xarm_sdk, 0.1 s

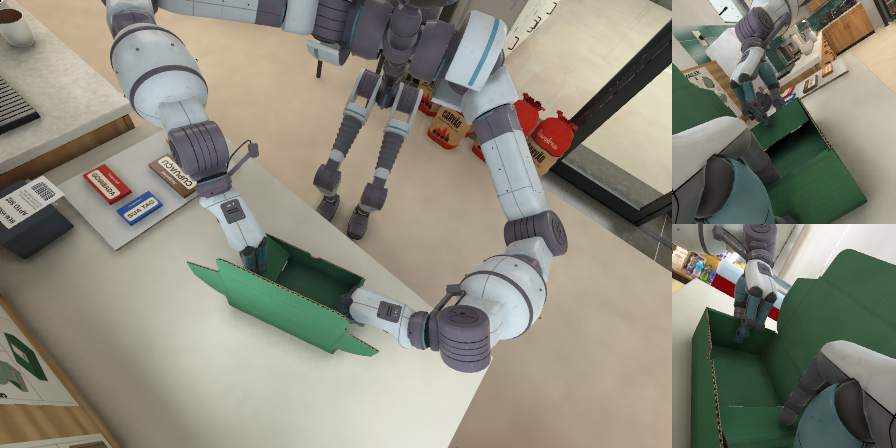R 773 -111 78, 15 17 -97, 61 76 22, 18, tips 22 30 153, 23 83 154, 9 55 93. L 796 120 43, 3 -31 -95, 1 95 -31, 1, tips 21 -41 153, 25 -67 153, 8 -58 77. Base. Camera 1017 53 740, -52 -4 -85, -33 93 16
right.set_servo_cartesian([773.2, -111.0, 77.7, 167.0, 0.6, 140.8])
right.set_gripper_position(127)
right.move_thumb(22.1, 30.5, 153.4)
right.move_index(23.0, 82.7, 154.2)
right.move_middle(8.8, 54.7, 92.8)
left.set_servo_cartesian([796.1, 120.1, 42.9, -162.0, 1.8, 179.8])
left.set_gripper_position(9)
left.move_thumb(21.3, -41.0, 153.0)
left.move_index(24.9, -67.4, 152.9)
left.move_middle(8.5, -57.8, 77.4)
base.move(0.0, 0.0, 0.0)

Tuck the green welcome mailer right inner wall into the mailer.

right.set_servo_cartesian([783.7, -107.1, 70.4, 172.1, 0.0, 151.8])
right.set_gripper_position(102)
right.move_thumb(23.1, 34.5, 153.4)
right.move_index(22.8, 82.6, 154.2)
left.set_servo_cartesian([796.2, 117.7, 18.9, -161.7, 0.5, 179.7])
left.set_gripper_position(1)
left.move_thumb(22.6, -51.2, 150.0)
left.move_index(25.0, -64.6, 152.0)
left.move_middle(8.5, -56.2, 79.4)
base.move(0.2, 0.0, 0.0)
